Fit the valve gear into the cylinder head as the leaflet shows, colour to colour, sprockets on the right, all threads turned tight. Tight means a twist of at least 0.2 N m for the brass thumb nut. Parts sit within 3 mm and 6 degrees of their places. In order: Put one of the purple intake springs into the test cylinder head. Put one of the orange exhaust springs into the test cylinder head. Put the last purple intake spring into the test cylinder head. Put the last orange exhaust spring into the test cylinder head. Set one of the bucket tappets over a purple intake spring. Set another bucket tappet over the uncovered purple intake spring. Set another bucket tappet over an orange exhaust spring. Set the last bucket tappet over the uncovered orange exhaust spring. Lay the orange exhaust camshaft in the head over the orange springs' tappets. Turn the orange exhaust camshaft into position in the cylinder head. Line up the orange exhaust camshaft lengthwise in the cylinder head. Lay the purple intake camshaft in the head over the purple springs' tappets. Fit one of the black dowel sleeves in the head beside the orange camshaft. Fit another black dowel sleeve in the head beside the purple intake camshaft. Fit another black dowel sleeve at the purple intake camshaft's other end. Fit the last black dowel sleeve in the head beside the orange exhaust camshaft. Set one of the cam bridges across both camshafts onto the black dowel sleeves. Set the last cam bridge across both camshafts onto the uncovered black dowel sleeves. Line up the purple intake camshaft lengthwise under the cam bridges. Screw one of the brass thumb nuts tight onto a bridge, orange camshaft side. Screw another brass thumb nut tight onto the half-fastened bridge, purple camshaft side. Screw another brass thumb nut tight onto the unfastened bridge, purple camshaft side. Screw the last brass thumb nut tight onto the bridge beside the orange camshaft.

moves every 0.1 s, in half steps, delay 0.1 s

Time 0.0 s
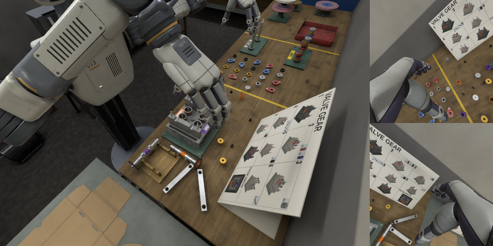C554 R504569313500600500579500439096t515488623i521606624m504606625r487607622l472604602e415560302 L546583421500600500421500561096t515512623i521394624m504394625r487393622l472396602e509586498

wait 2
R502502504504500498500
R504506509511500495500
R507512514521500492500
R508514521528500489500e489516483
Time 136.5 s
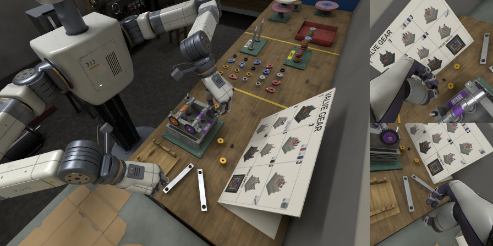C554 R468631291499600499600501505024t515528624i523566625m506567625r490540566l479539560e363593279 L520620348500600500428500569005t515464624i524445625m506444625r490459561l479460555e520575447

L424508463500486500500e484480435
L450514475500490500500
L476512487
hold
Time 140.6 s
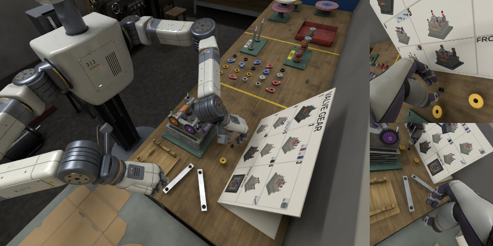C554 R468631291500600499600501505024t515528624i523566625m506567625r490540566l479539560e363593279 L539653337500600499401500487019t515470625i524436625m506436625r490460566l478461559e514589417

hold
hold
L500516500
L500534500
L497542499
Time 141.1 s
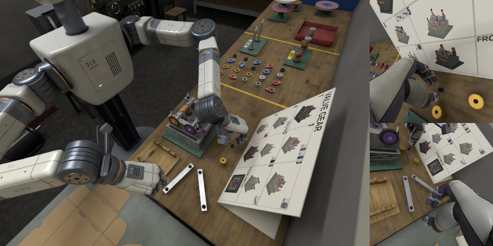C554 R468631291500600499600500505024t515528624i523566625m506567625r490540566l479539560e363593279 L539654338500600499401500486019t515470625i524436625m506436625r490460566l478461559e514590417

L499534498
L500520500
L500508500
hold
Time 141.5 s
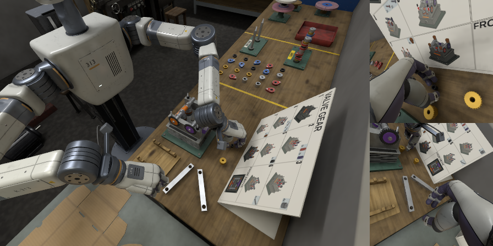C554 R468631291500600499600500505024t515528624i523566625m506567625r490540566l479539560e363593279 L539661337500600500401500486019t515470625i524436625m506436625r490460566l478461559e514594416

Lt500494500i500505500m500505500
hold
Lt500494500i500505500m500505500
Lt500495500i500506500m500505500
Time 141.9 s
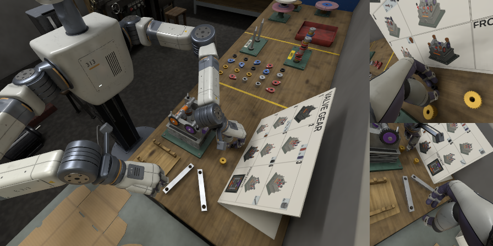C554 R468631291500600499600500505024t515528624i523566625m506567625r490540566l479539560e363593279 L539661337500600500401500486011t515466625i524440626m506440625r490460566l478461559e514594416

Lt500495500i500505500m500505500
Lt500499500i500506500m500505500
Lt501495498i499502499m500501499r500500499
Lt501494498r500500497l501500498
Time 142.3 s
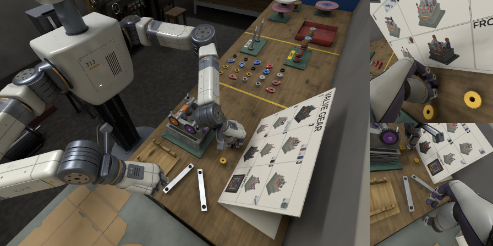C554 R468631291500600499600500505024t515528624i523566625m506567625r490540566l479539560e363593279 L539661337500600499401500487005t515464625i524444626m506444626r490460566l478461559e514594416

L498496501
L491472504r500500497l501500497
L479444508m500502499l500499498
L463416511e503446514
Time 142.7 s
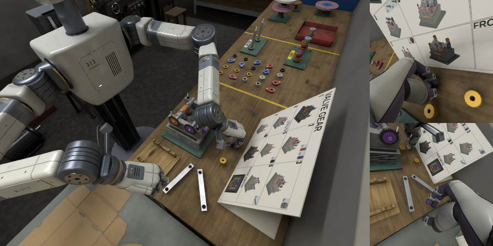C554 R468631291500600499600500505024t515528624i523566625m506567625r490540566l479539560e363593279 L539659338500600500401500487005t515463625i524443626m506443625r490460563l479461557e514593416

L450404516r500499498l500499499
L444396518
L443398519
L443400519e492444511
